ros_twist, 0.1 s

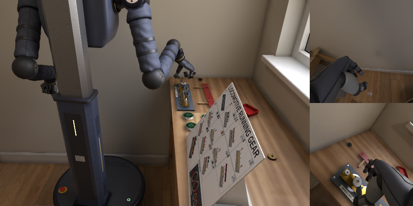R 325 -431 830, 1 14 -99, 40 -91 -13, 31, tips 16 15 107, 16 79 108, 6 43 74, -10 40 66, -22 39 59. L 204 317 706, 0 0 -100, -70 -72 0, 10, tips 15 -29 124, 15 -64 126, 6 -44 74, -10 -40 66, -22 -39 59. Base. Camera -1017 -492 1418, 86 14 -49, 17 -99 1

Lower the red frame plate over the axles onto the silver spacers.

right_twist: {linear: {x: -0.049, y: -0.148, z: 0.080}, angular: {x: -0.16, y: 0.02, z: -0.31}}
right_gripper: {position: 0.031}
right_thumb: {thumb_x: 0.000, thumb_y: 0.000, thumb_z: 0.000}
right_index: {index_x: 0.000, index_y: 0.000, index_z: 0.000}
right_middle: {middle_x: 0.000, middle_y: 0.000, middle_z: 0.000}
right_ring: {ring_x: 0.000, ring_y: 0.000, ring_z: 0.000}
right_little: {little_x: 0.000, little_y: 0.000, little_z: 0.000}
left_twist: {linear: {x: 0.000, y: 0.000, z: 0.000}, angular: {x: 0.00, y: 0.00, z: 0.00}}
left_gripper: {position: 0.010}
left_thumb: {thumb_x: 0.000, thumb_y: 0.000, thumb_z: 0.000}
left_index: {index_x: 0.000, index_y: 0.000, index_z: 0.000}
left_middle: {middle_x: 0.000, middle_y: 0.000, middle_z: 0.000}
left_ring: {ring_x: 0.000, ring_y: 0.000, ring_z: 0.000}
left_little: {little_x: 0.000, little_y: 0.000, little_z: 0.000}
cmd_vel: {linear: {x: 0.000, y: 0.000}, angular: {z: 0.00}}
